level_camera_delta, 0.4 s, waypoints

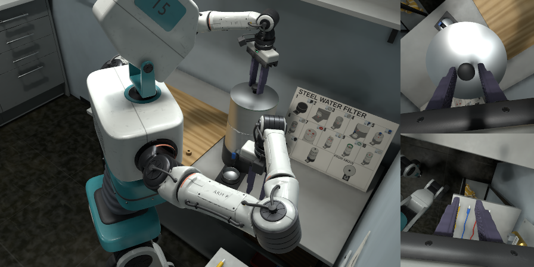R 212 845 697, 0 100 0, 84 0 -54, 32. L 245 745 1115, 0 100 0, -43 0 90, 44. Base. Camera 1119, 3 66 75, 100 -5 0

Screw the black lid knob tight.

R500500500 L480447499500500500500 B500500500
